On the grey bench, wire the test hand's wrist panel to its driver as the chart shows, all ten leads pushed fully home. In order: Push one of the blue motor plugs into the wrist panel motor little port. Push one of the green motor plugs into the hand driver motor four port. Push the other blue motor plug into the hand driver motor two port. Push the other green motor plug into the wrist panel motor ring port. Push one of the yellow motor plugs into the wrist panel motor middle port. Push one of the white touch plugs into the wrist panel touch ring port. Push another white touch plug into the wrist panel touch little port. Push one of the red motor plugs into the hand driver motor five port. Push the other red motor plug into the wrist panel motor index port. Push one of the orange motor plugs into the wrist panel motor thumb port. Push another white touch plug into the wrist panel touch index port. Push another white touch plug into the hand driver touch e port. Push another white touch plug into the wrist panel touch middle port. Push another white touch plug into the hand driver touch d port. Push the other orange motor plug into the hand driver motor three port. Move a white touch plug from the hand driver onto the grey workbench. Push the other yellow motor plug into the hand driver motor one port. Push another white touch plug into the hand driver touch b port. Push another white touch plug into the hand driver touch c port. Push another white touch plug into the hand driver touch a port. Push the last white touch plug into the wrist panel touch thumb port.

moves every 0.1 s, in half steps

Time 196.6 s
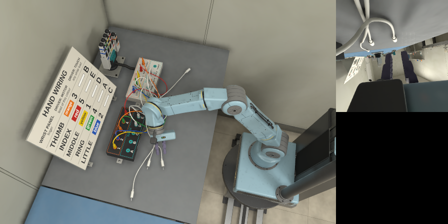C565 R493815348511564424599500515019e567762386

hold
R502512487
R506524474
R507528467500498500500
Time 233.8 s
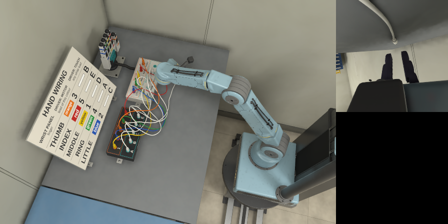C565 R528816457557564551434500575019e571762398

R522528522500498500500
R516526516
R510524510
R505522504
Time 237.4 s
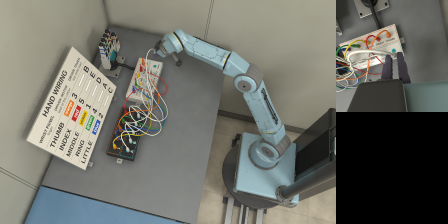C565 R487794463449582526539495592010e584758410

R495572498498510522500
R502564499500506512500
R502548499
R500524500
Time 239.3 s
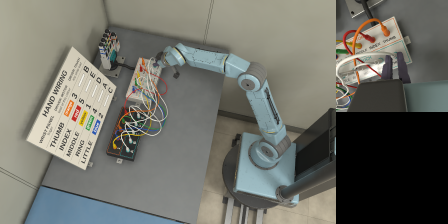C565 R486811463442577528544500590010e587757411

hold
hold
R498512501
R498522501
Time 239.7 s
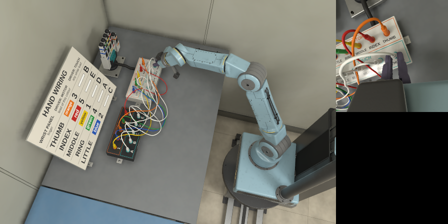C565 R486812463442577528544500590010e587757411

R498528501
R498528501
hold
R496520502
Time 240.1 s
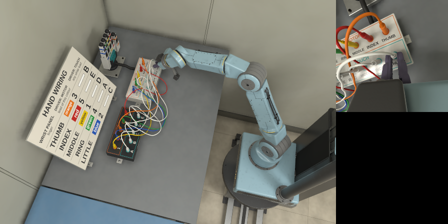C565 R486814463441576529544500590010e587757411

hold
hold
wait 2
R498508501
R500498500
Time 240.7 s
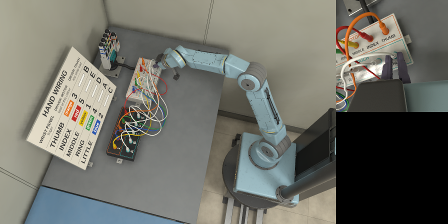C565 R486814463442576529544500590010e587757411

hold
R500496500
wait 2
R500496500500500500510
R500496500500500500509
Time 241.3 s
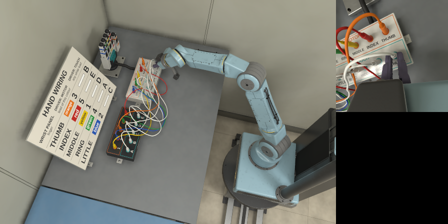C565 R486814463443577528544500590010e587757411

hold
hold
R502498499501500502500
R502502499
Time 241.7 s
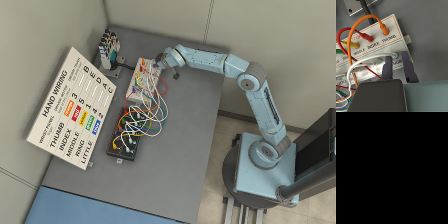C565 R486813463442577528544500590019e587757411

hold
R500500496
R505488493
R517468489
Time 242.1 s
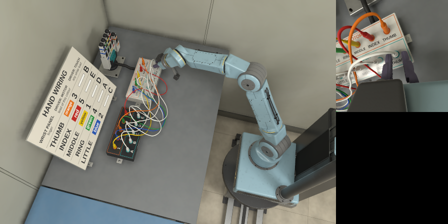C565 R487813462442577528544500590019e587756410

R525448486
R531430485
R534418483
R539406483
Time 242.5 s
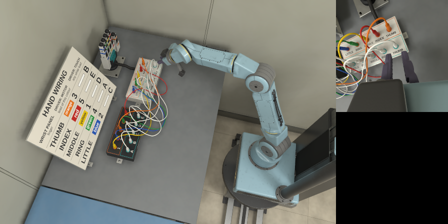C565 R492801459442577528544500590019e594751405

R548410480500500500540
R566420479500500500540
R580436476499500498540
R591450475499500498540
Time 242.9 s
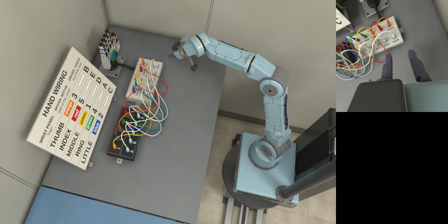C565 R507781454442577528544500590039e606744396

R583464477500500500532
R565474485
R539486492
hold
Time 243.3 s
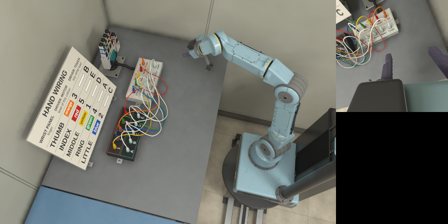C565 R521774451442576528545500589071e616739387

R504500498
hold
hold
hold
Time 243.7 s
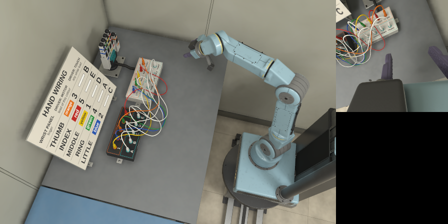C565 R522774450442577528545501590071e616739386

hold
hold
hold
hold
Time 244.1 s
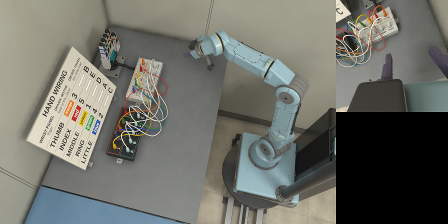C565 R522774450442577528545501590071e616739386

done
